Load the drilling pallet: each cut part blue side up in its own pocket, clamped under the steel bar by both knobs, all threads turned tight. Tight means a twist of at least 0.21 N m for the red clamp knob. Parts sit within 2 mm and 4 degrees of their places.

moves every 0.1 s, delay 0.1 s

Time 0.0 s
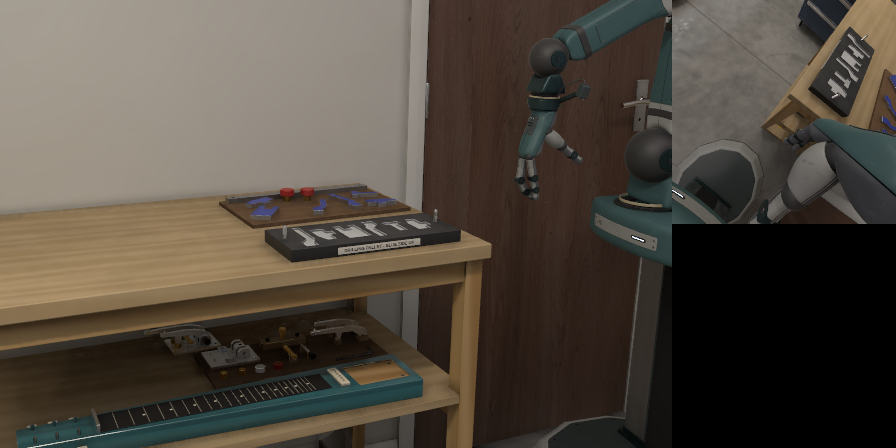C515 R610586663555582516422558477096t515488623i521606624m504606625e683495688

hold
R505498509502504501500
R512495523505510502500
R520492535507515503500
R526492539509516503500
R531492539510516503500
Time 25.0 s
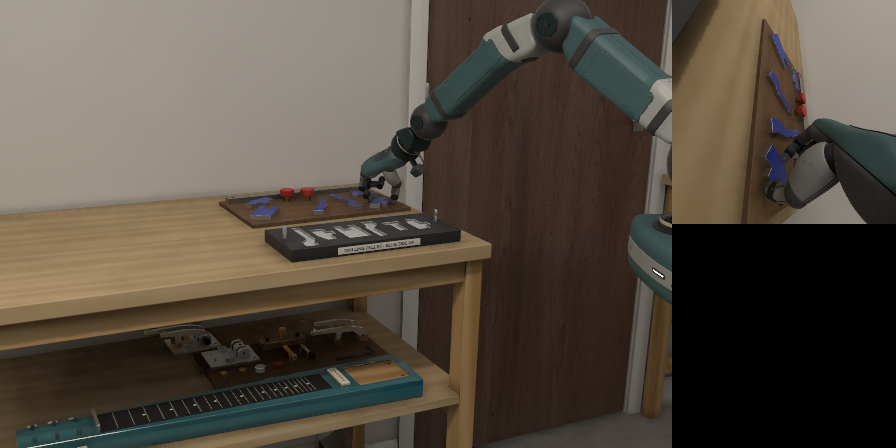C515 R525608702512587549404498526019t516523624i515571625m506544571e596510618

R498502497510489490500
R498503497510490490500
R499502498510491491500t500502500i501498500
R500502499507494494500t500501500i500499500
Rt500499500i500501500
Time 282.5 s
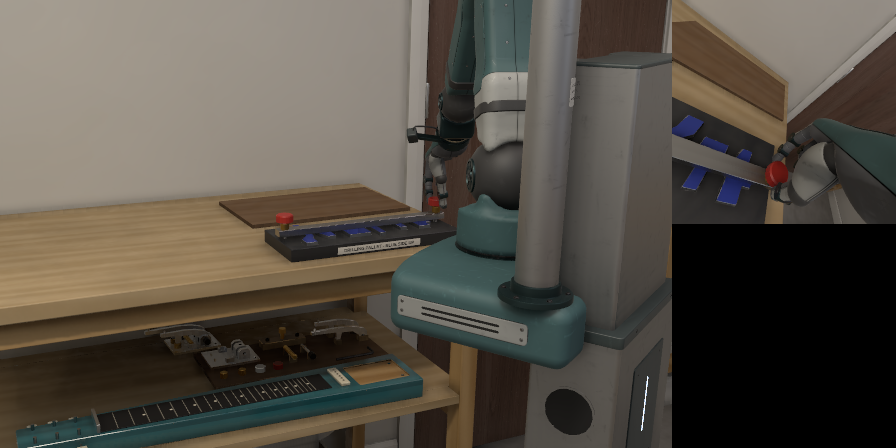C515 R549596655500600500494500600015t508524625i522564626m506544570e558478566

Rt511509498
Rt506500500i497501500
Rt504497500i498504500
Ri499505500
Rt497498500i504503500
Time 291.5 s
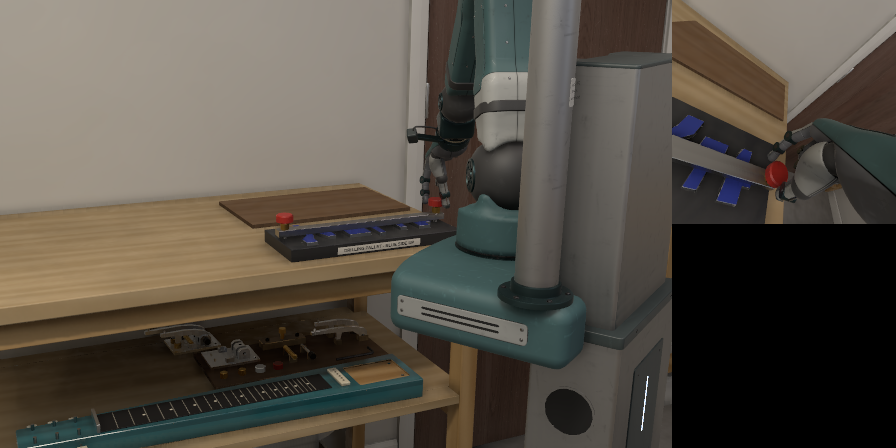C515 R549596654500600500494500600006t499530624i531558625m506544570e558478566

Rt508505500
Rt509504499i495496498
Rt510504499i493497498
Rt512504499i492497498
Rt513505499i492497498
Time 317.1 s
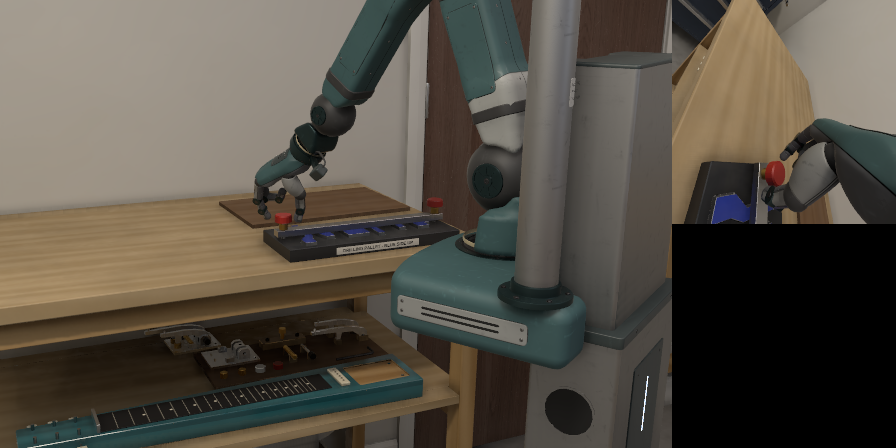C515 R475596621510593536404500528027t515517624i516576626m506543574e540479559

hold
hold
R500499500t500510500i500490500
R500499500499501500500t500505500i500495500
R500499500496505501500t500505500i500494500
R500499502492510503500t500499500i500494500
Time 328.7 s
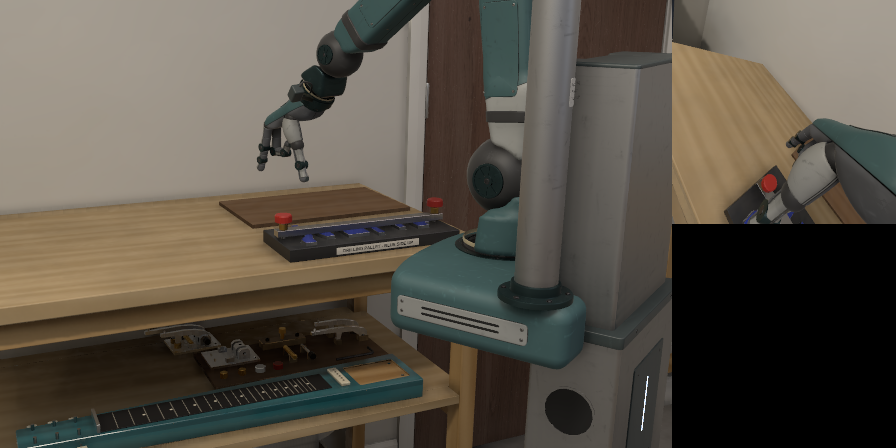C515 R476570607497600498427499568070t515489623i515605624m506543574e560475541

R501483475502490497500
R500491485501494499500
hold
hold
hold
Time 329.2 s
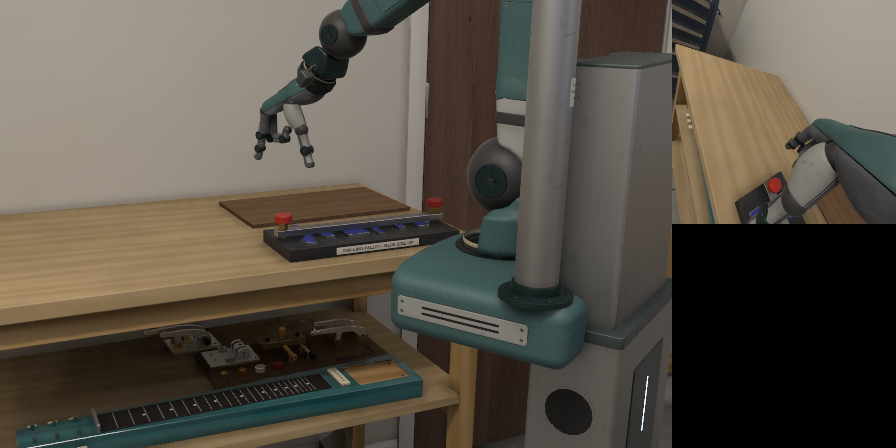C515 R476565601500600500421500561069t515488623i515601625m506543574e565475537

hold
hold
hold
hold
hold
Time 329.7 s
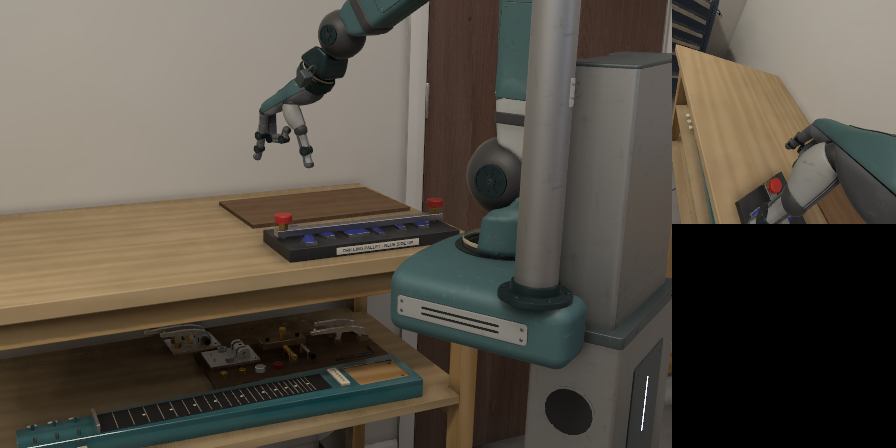C515 R476565601500600500421500561069t515488623i515601625m506543574e565475538

hold
hold
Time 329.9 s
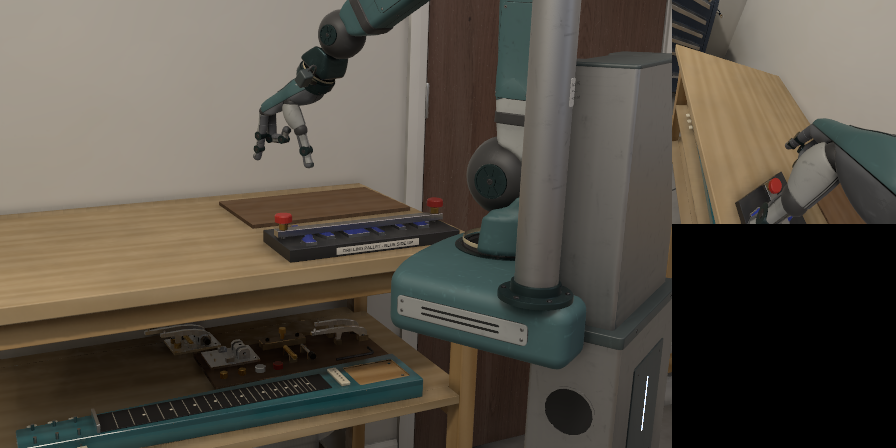C515 R476565601500600500421500561069t515488623i515601625m506543574e565475538

hold
hold
hold
hold
hold
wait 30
done
